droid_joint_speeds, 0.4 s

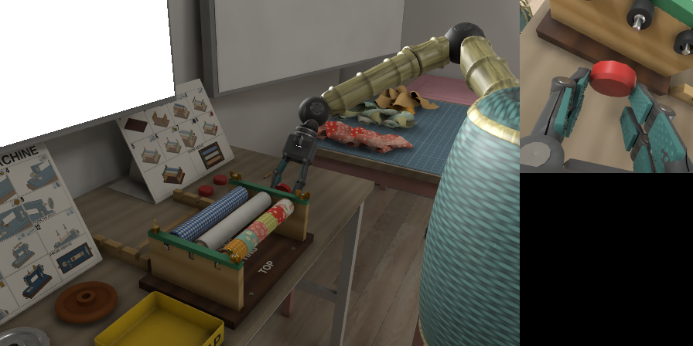R joints 122 55 46 120 -47 -41 -71, 622 -146 825, -4 61 -79, 96 23 12, 47. Torso joints 501. Base. Camera 19 851 1394, 52 -75 -41, -81 -58 4

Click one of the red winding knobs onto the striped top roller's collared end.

[-0.04, 0.21, -0.09, 0.29, 0.08, 0.21, 0.21, 0.68, -0.001, 0.000, 0.000, 0.000]
